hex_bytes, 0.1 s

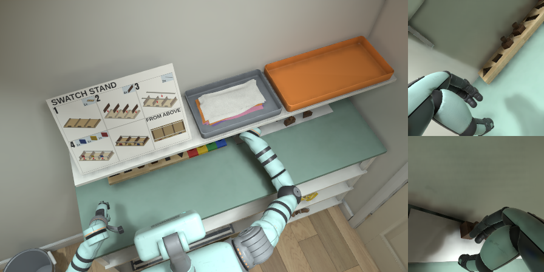R 163 1358 864, 4 99 13, 30 -14 94, 29, tips 13 19 104, 17 60 105, 4 60 105. L -449 1344 472, -6 98 20, 25 21 -95, 29, tips 13 -19 104, 18 -60 105, 3 -60 105. Base. Camera 1449, -3 85 53, 100 4 0

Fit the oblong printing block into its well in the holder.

7408998178097F8863A3A800800800800800800800800800800800800800800800A4A800800800800800800800800800800800800
